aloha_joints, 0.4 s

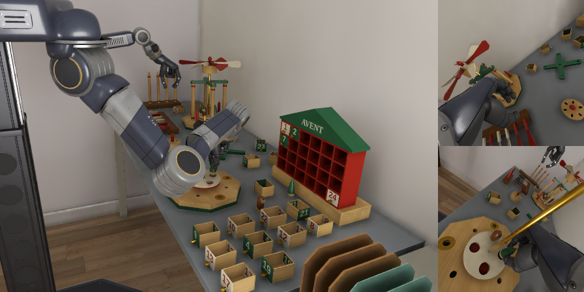R joints 40 49 -73 84 77 -75 -52, 467 -69 93, -2 2 -100, 8 100 2, 6, tips 15 31 124, 15 62 125, 7 44 66, -10 41 59, -21 41 53. L joints 87 85 -81 93 82 -62 6, 485 450 254, 0 0 -100, -100 0 0, 26, tips 15 -26 125, 24 -67 125, 7 -67 125, -10 -40 66, -21 -39 59. Torso joints 581. Base. Camera 23 -1005 568, 41 83 -37, 90 -43 4
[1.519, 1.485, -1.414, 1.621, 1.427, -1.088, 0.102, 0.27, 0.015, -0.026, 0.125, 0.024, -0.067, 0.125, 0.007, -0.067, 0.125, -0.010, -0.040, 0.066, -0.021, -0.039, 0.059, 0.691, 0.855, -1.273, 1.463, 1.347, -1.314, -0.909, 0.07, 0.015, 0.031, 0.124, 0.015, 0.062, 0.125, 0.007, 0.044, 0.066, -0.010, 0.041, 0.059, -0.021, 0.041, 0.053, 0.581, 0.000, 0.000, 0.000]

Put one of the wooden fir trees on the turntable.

[1.519, 1.485, -1.414, 1.621, 1.427, -1.088, 0.102, 0.27, 0.015, -0.026, 0.125, 0.024, -0.068, 0.125, 0.007, -0.067, 0.125, -0.010, -0.041, 0.065, -0.021, -0.039, 0.059, 0.695, 0.841, -1.283, 1.462, 1.330, -1.301, -0.919, 0.00, 0.016, 0.038, 0.123, 0.016, 0.055, 0.124, 0.007, 0.044, 0.066, -0.010, 0.041, 0.060, -0.021, 0.041, 0.053, 0.581, 0.000, 0.000, 0.000]
